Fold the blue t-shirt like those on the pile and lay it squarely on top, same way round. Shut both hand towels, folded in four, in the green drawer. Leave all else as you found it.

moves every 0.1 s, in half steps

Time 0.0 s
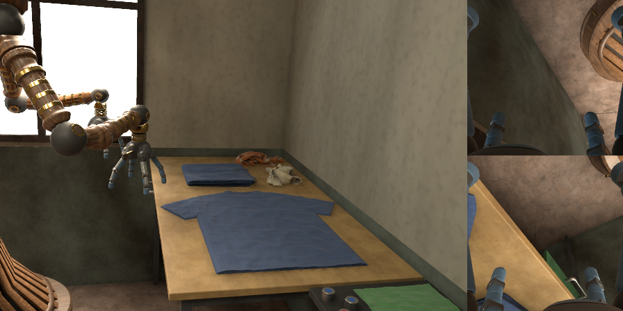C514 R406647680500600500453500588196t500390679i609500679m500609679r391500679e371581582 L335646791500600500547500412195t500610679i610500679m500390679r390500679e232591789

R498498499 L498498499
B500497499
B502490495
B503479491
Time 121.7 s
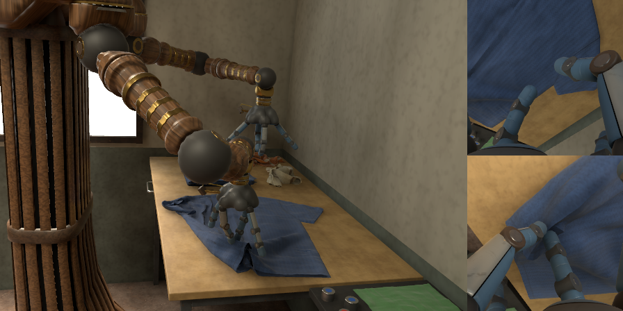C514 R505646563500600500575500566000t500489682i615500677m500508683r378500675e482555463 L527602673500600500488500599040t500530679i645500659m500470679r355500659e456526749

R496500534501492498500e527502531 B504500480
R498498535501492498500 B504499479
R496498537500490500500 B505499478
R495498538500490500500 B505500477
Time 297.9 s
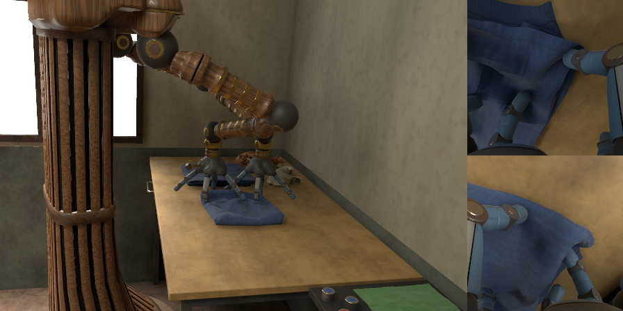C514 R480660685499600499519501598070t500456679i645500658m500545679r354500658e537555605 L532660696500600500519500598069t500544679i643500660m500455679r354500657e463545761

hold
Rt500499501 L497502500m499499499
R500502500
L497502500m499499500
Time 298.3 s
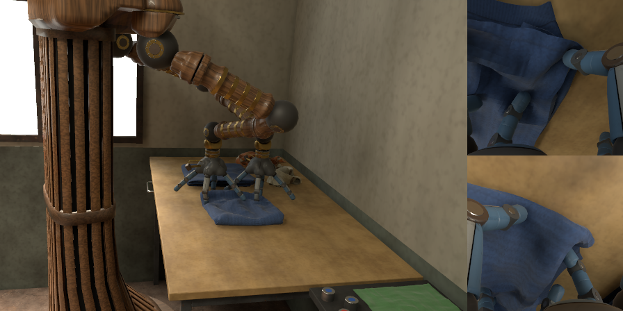C514 R480660685499600499519501598070t500455679i645500658m500545679r354500658e536556605 L532660696500600500519500598069t500544679i643500660m500455678r354500657e463545761

hold
R497502500 L498502499t500497499i502500498m500502500r500500501
Rt500499500 Lt500493498i499500500m500508498r504500504
Lt500490497i495500504m500513496r508500506
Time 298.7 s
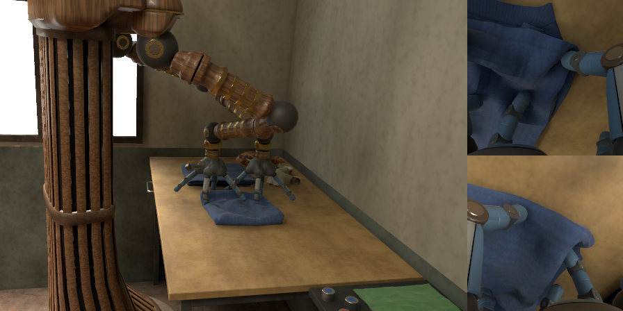C514 R480661685499600499519501598070t500455679i645500658m500545679r354500658e536556606 L532661696500600500519500598062t500540678i641500662m500458677r356500659e463546761

Lt500493498i493500506m500510497r508500506
Lt500497500i493500505m500504500r508500506
Rt500500499m500500499 Lt500500501m500499502r508500506
Lt500501501i499500501m500497502r508500505
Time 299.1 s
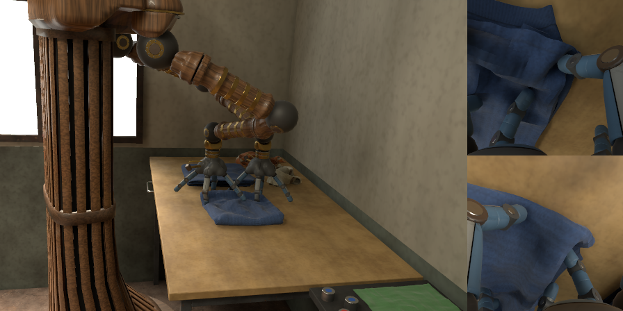C514 R480661685499600499519501598070t500455679i645500658m500545679r354500658e536556606 L532661696500600500519500598052t500536677i632500669m500464676r366500667e463546761

Li499500501r508500505
Rt500499500 Li500500499m500498501r504500503
Rt500502500i499500501m500495499r501500501 Lt500501501i504500497m500497502r498500499
R498502499t500507498i494500505m500490497r506500505 L497502500i507500495r494500497
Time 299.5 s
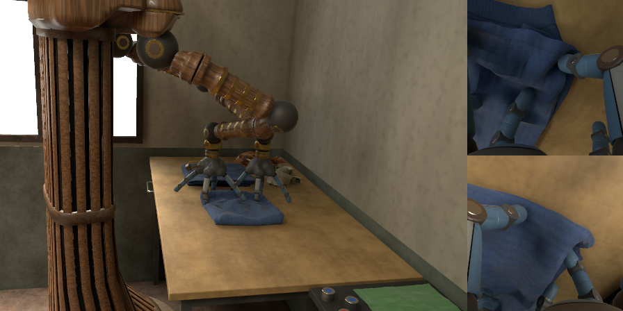C514 R480661685499600499519501598068t500456678i645500658m500543678r354500658e536556606 L532661696500600500519500598053t500537678i631500669m500463677r370500669e463546761

R498504499t500510497i492500506m500486495r507500506 Lt500501501i510500492r493500495
Ri492500506m500488496r508500506 L498502499i508500493r493500495
R497502500t500503499i492500506m500495499r508500506 L498504499i505500496r495500496
R497502500t500500501i492500505m500501502r508500506 Li502500499r495500496
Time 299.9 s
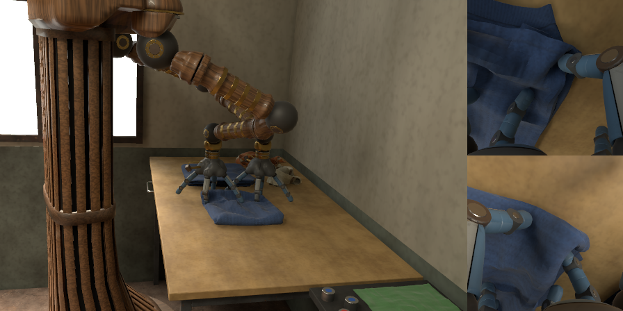C514 R480661685499600499519501598049t500464676i635500666m500532674r363500665e536556605 L532661696500600500519500598053t500537678i642500661m500464677r362500664e463546761

R497502500t500498502i492500505m500504503r508500505 Lr496500497
R497502500t500498502i493500505m500505503r508500505 Li501500499
R497504500i497500502r505500503 Li502500498r498500498
Ri502500500r500500501 L497504500r499500499
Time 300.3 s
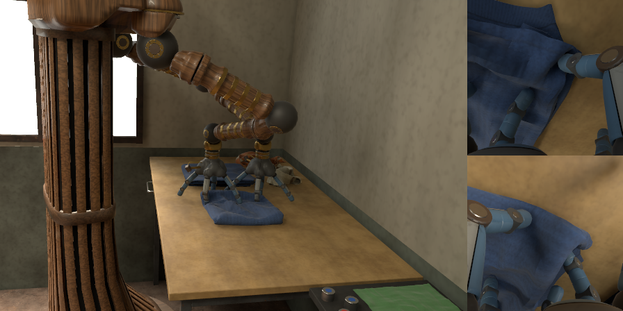C514 R480662685500600499519501598052t500463677i628500670m500535677r370500669e536556606 L532661696500600500519500598053t500537678i642500661m500464677r359500661e463546761

Ri505500497r496500498 Li500500499
Rt500498502i507500495m500503502r495500496 Lr499500499
Ri506500495m500504502r494500495
Ri507500495r494500495 Li501500500
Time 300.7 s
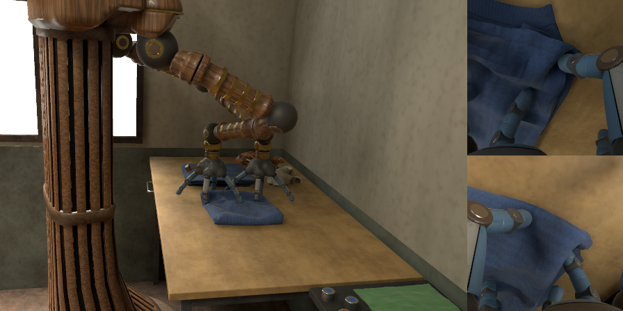C514 R480661685500600499519501598053t500463677i635500666m500535677r365500666e536556606 L532661696500600500519500598053t500537678i642500660m500464677r358500661e463546761

Ri506500496m500503501r494500496
Ri504500497m500502501r496500497 Lr499500500
Ri502500498r497500498 Li499500500
Li501500499
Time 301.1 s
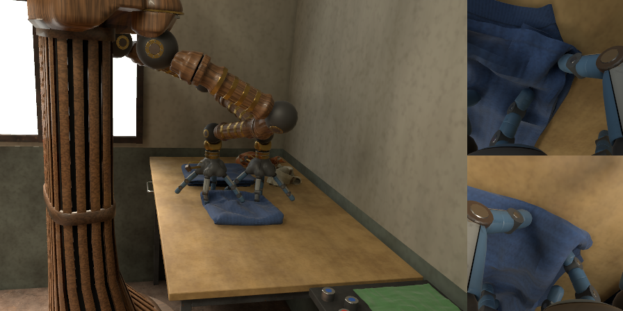C514 R480661685499600499519501598053t500463678i640500662m500535677r359500662e536556606 L532661696500600500519500598053t500537678i642500661m500464677r356500660e463546761

Ri502500498r498500499 Lr500500499
Li501500499
Rt500501500m500499500r498500498 Lt500498499i499500501m500501500
Rt500505498i496500503m500492497r501500501 Lt500493498i495500504m500507498r499500499
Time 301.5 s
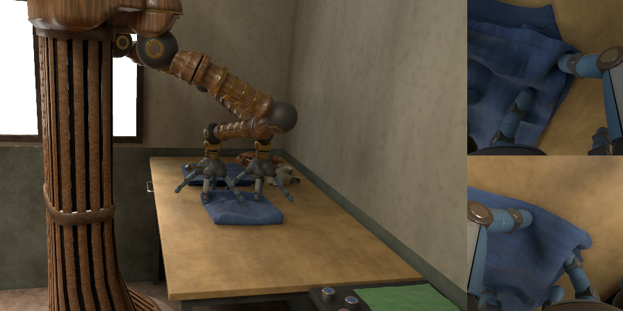C514 R480661685499600499519501598052t500463678i642500660m500535677r359500662e536556606 L532661696500600500519500598052t500536678i643500660m500464677r361500663e463546761

R498504499t500510496i494500505m500486494r504500503 Lt500489496i492500506m500513495r502500501
Rt500510496i492500506m500485494r507500505 L497504500t500489496i492500506m500514494r505500503
Rt500508498i492500506r508500506 Lt500492497i492500506m500512496r505500504
Rt500505499i492500505m500494498r508500506 L497502500t500495499i492500505r503500502
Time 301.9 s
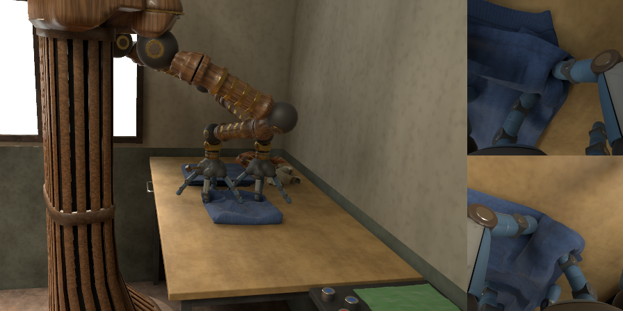C514 R480662685499600499519501598028t500473674i634500667m500521672r365500667e536556606 L532662696500600500519500598028t500525674i634500667m500477672r370500670e463546760

R497502500t500504499i492500505m500496499r508500505 Lt500496499i492500505m500505499r501500500
Rt500504499i492500505m500496499r507500505 L497502500t500496499i492500505m500505499r501500501
Ri492500505 L499504502t500496499i492500505m500505499r504500502
R497504500t500503500i491500505m500496499r506500504 Lt500496499i491500505m500505499r506500503
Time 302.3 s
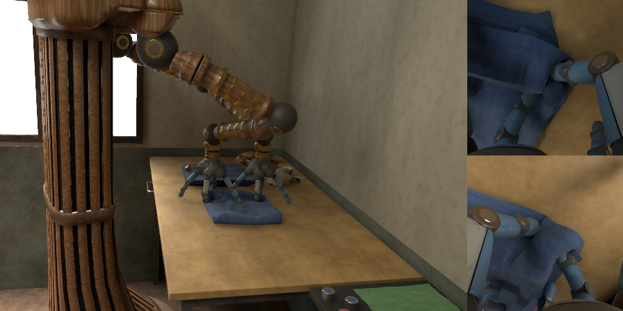C514 R480662685500600499519501598022t500476673i624500673m500518671r369500670e536556606 L532662696500600500519500598022t500522674i625500673m500480672r372500671e463546760

Rt500503500i491500504r502500501 Li492500504m500505499r504500502
R497502500t500503500i493500503m500496500 L499504502t500496499i494500503r505500503
Rt500503499m500496499r503500502 Li495500502m500505498r506500503
Rt500504499i498500501m500496499r506500503 Lt500496499m500505498r505500503
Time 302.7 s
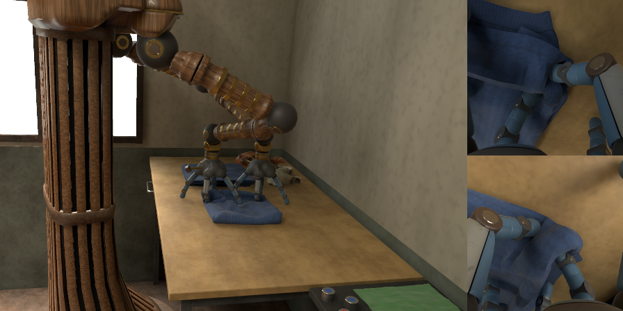C514 R480662685500600499519501598018t500478674i616500676m500516672r369500670e536557606 L532662695500600500519500598018t500519673i617500676m501482672r379500675e463547760

Rt500504499m500495498 L499504502r503500501
Rm500496499r505500503 Lm499505498r502500501
Rt500503500m500496499r508499504 Lt500497499
Rt500504500m500496499r508499505 Lr502500501
R497504500t500504499 L497504500m500505499
Rt500505498m500495498r508500504
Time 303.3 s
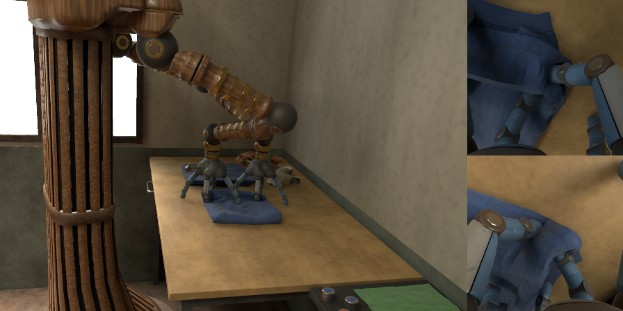C514 R480662685500600499519501598014t500481674i616500677m500514672r373500672e536556606 L532662696500600500519500598015t500518673i615500677m500483672r382500676e463547760

Rm500494497r506500503 L499506502t500497499r501500500
R496502502m500494498 Lt500496499m500505498r501500500
Rr507500504 L499504502r501500500
R497504500t500504499 Lr501500500
Lm499506498
Rt500505498m500495497r506500503 Lt500496499
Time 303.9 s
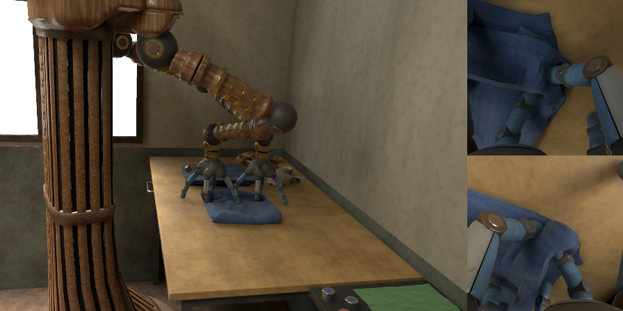C514 R480662685501600499519501598010t500483674i616500677m500512672r375500673e536557606 L532662695500600500519500598012t500516674i615500677m500484673r385500677e463547760

Rt500505498m500494497
hold
Lt500496498m500507497
Rt500505498r506500503
Lt500496498
Rm500493497
Rr507499503
hold
Rt500506497m500493496
Rr508500504
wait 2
R497502500 L497504500
R497500500 L497502500
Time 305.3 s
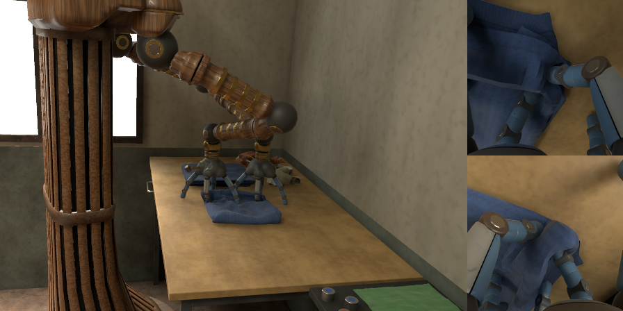C514 R480662685501600499519501598009t500484675i616500677m500512673r378500674e536556606 L532662695500600500519500598010t500515674i615500677m501486673r385500677e463547760

R497498500 L499498502
R497496498 L499496502t500496498
R497494498 L497492500
R497490498m500492496 L498488499m499506497
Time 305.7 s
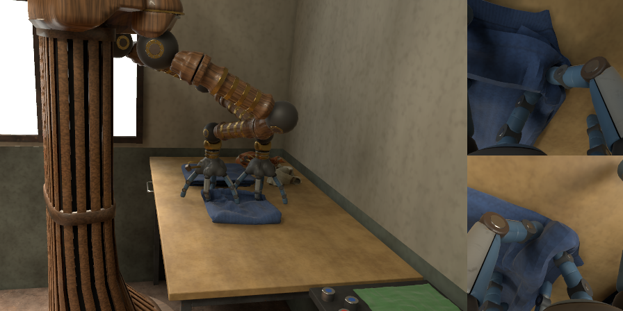C514 R480661685500600499519501598009t500484675i616500677m500512673r381501675e536556605 L532661695500600500519500598009t500515674i615500677m501486673r385500677e463546761

R498486499 L498486499t500496499
R498484499 L498484499
R497482498 L498482499
R498480496 L500478497t500496498m500506497
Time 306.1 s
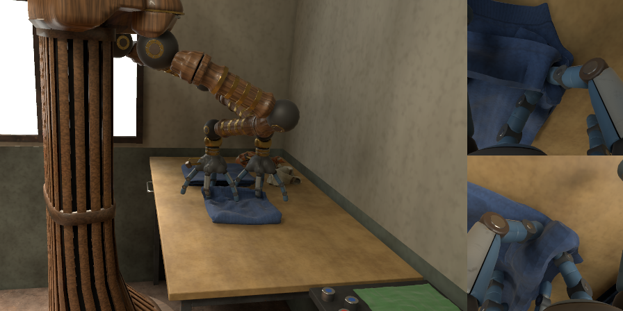C514 R480657684499600499519501598008t500484675i616500677m500512673r384500677e537555604 L532657695500600500519500598007t500514674i615500677m500487672r385500677e463545761

R500478497t500506497 L500476497t500495498
R498476499 L500474497m500507497
R498474499 L498474496
R498472496 L497472498e506484502
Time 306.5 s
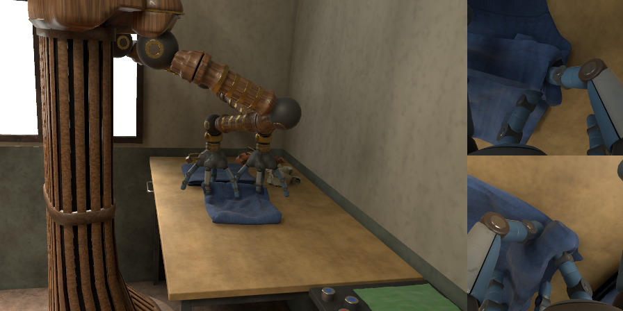C514 R480652684499600500519500598008t500484675i616500677m500512673r384500677e538552603 L532652694500600500519500598006t500513675i615500677m500487673r385500677e463542762

R498472496e507480500 L498472499t500495497m500508496e506482502
R498472499 L500472497t500494497
R498474499 L500474497
R500480497 L498478499
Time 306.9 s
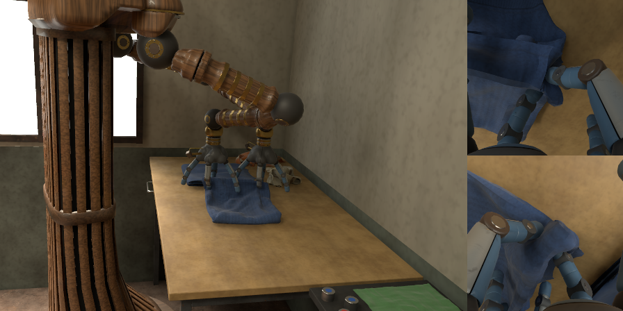C514 R480646683499600500519500598008t500484675i616500677m500512673r384500677e540549603 L532646694500600500519500598006t500513675i615500677m500487673r385500677e464538763

R498488499
Lm500508496
hold
Lt500494497
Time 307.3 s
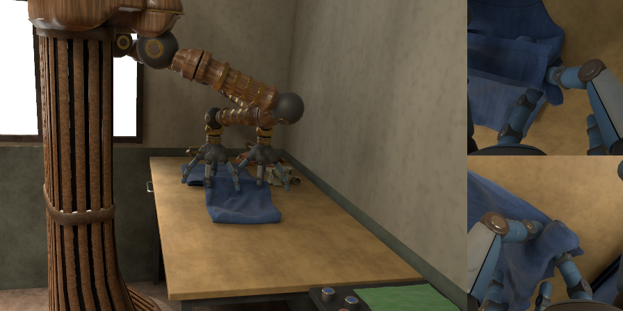C514 R480645683499600499519501598008t500484675i616500677m500512673r384500677e540548603 L533645694500600500519500598006t500513675i615500677m500488674r385500677e464538764

Lm500509496
Lm500509495
Lt500493496
Lt500492496
hold
hold
Lm500510495
hold
hold
hold
Lt500491495
hold
hold
Lm500511494
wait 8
R497504500 L497502500
R497508500 L497506500497500500500
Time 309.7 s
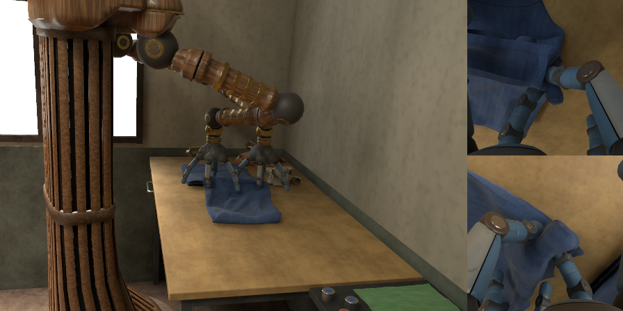C514 R480645683499600499519501598008t500484675i616500677m500512673r384500677e540548603 L533646694500600500519500598005t500513676i615500677m500488675r385500677e464538764

R497512500 L497510500
R496512502501500498500 L497512500497500500500
R496514502 L496514502
R499514502 L498514503497500500500
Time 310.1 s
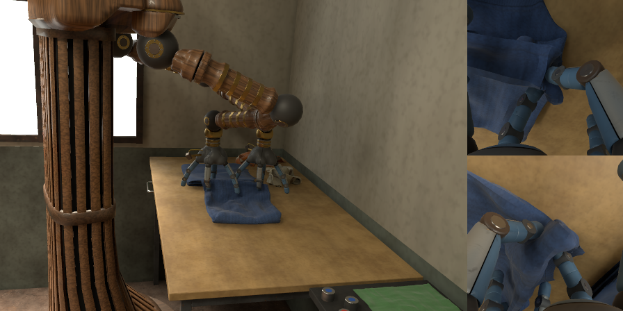C514 R480648684500600500519500598008t500484675i616500677m500512673r384500677e539550603 L532648694499600498519502598005t500513676i615500677m500488675r385500677e463540764

R499516502 L498514503
R496516502 L499514502496500499500
R496516502 L497514500
R496516502 L496514502497502500500
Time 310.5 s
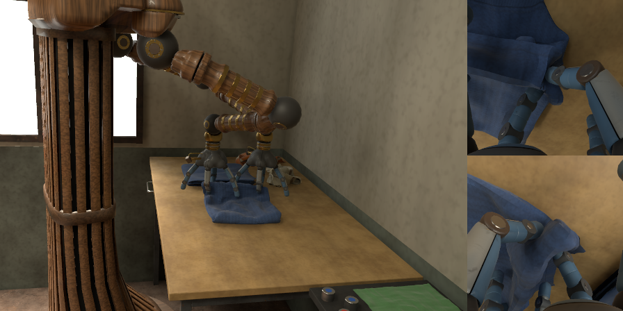C514 R480652684500600500519500598008t500484675i616500677m500512673r384500677e538552604 L532652695499600495519505598005t500513676i615500677m500488675r385500677e462543764

R497516500 L497514500497502500500
R499514502 L499514502497500500500e500506497
R499514502e498502506 L499512502497500500500
R496514502 L499512502497500500500
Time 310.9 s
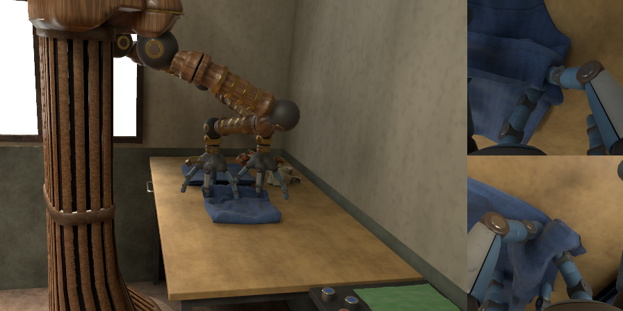C514 R480656684500600500519500598008t500484675i616500677m500512673r384500677e537554604 L532656695498600493520507598005t500513676i615500677m500488675r385500677e462545764

R496512502t500506497 L497512500
R497510500 L497510500497500500500
R498506499 L497504500
hold
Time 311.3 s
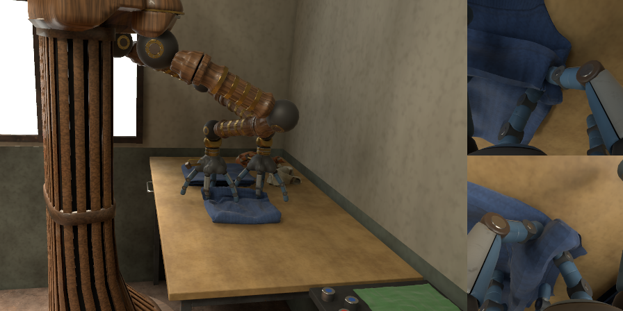C514 R480658685500600500519500598008t500484675i616500677m500512674r384500677e537555605 L532658695498600491520509598005t500513676i615500677m500488675r385500677e461546764

hold
hold
Lt500495496i503500499m500507495r497500499
Lt500511501i514500493m500490501r486500493
Lt500528503i520500489m500472504r478500488
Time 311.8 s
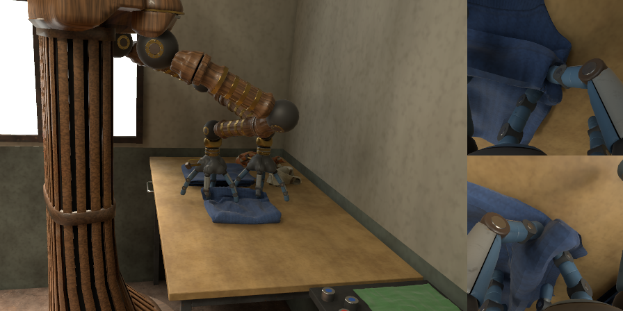C514 R480658685500600500519500598008t500484675i616500677m500512674r384500677e537555605 L532658695498600491520509598008t500515676i619500675m500487674r381500675e461546764

Lt500533503i522500487m500465505r483500490
Li518500488r484500489
Li512500490r490500492
Lt500503500i507500494r491500492
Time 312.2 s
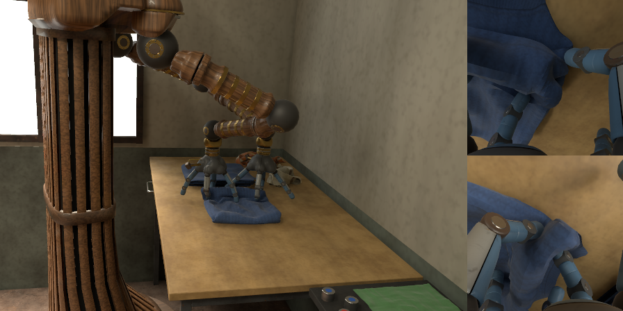C514 R480658685500600500519500598008t500484675i616500677m500512674r384500677e537555605 L532658695498600491520509598074t500547679i643500660m500454679r357500661e461546764

hold
Li505500496r498500498
Li502500498r497500497
Lr497500497
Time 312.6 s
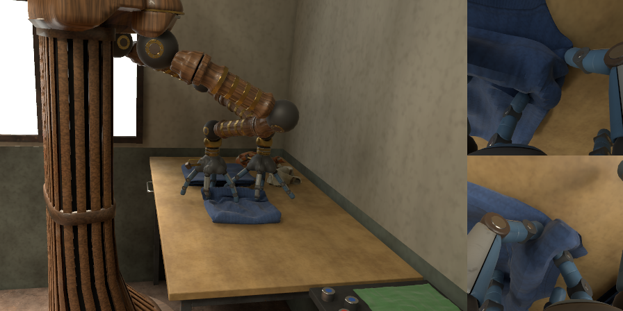C514 R480658685500600500519500598008t500484675i616500677m500512674r384500677e537555605 L532658695498600491520509598075t500548679i646500658m500453679r358500661e461546764

Lr495500496
hold
Lr495500496
Lr496500496
Lr498500498
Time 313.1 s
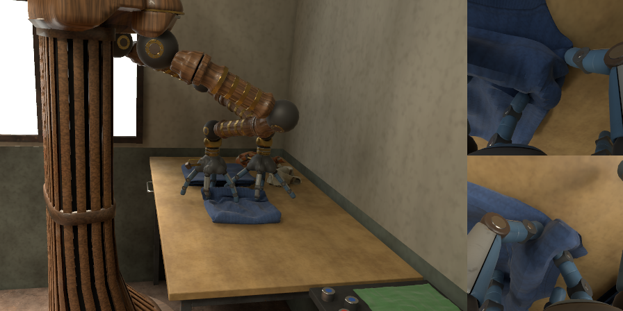C514 R480658685500600500519500598008t500484675i616500677m500512674r384500677e537555605 L532658695498600491520509598075t500548679i646500658m500453679r355500658e461546764

hold
hold
L497500500
L496500502
hold
